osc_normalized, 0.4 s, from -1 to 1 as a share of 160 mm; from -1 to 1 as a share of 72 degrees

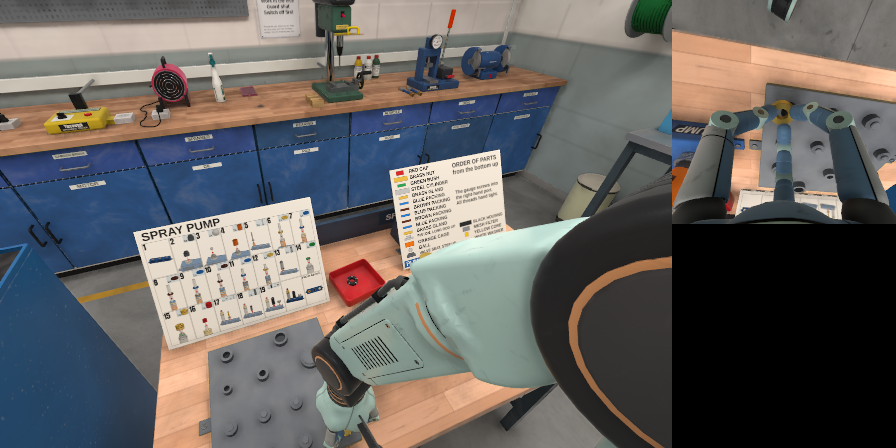R 266 204 39, 0 1 -100, -2 100 0, 18, tips 0 -18 145, 15 8 145, -14 8 145. Base. Camera 62 213 669, 78 2 -62, 3 -100 0

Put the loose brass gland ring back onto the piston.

[0.008, 0.067, 0.001, 0.000, 0.000, 0.000, 0.96, 0.000, 0.000, 0.000, 0.000, 0.000, 0.000, 0.000, 0.000, 0.000, 0.000, 0.000, 0.000]
